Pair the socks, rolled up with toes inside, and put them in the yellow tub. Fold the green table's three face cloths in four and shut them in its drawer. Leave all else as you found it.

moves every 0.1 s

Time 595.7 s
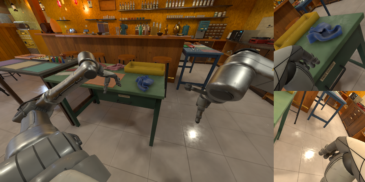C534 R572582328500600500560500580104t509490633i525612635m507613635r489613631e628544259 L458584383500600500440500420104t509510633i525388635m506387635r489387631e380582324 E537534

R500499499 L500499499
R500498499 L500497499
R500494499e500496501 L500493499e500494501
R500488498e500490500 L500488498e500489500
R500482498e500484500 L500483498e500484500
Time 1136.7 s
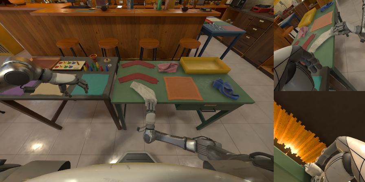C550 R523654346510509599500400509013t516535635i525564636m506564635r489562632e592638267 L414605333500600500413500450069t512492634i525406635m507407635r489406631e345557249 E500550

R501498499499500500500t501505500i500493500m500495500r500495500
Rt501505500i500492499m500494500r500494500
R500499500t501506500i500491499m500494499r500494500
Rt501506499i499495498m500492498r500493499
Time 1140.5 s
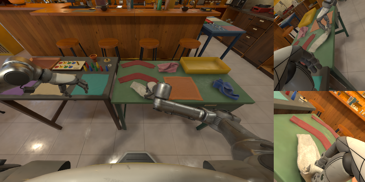C551 R521636358498599510478489597004t516537636i525557637m506559636r489552631e607612295 L414605333500600500413500450069t512492634i525406635m507407635r489406631e345557249 E500550

R499497510484496497500t503523492
R498498510484495496500t503523492
R498500511484495495500t503523492e489478527
R498501512484495495500t503523492
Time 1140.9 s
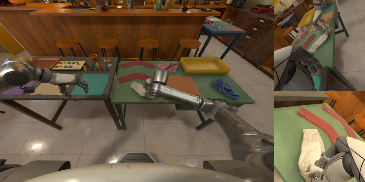C551 R520636362504599487471514595004t516537636i525557637m506559636r489552631e604604306 L414605333500600500413500450069t512492634i525406635m507407635r489406631e345557249 E500550

R498502511485495495500t503523492
R497503511485495495500t503523492
R498504511485495495500t503523492
R498505511485495495500t503523492
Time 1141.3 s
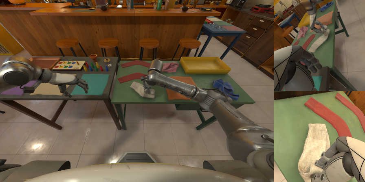C551 R520637366513593466467537587004t516537636i525557637m506559636r489552631e597597315 L414605333500600500413500450069t512492634i525406635m507407635r489406631e345557248 E500550

R498505510485495494500t503523492
R497506510485495494500t503523492
R497507510485495493500t503523492
R497508510486496493500t503523492
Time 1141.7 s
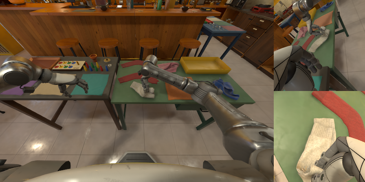C551 R519640369524581447465558574004t516537636i525557637m506559636r489552631e585592322 L414605333500600500413500450069t512492634i525406635m507407635r489406631e345557248 E500550

R497508509486496493500t503523492
R498509508486496492500t503523492
R498509507487496493500t503523492
R498509506489496494500t503523492
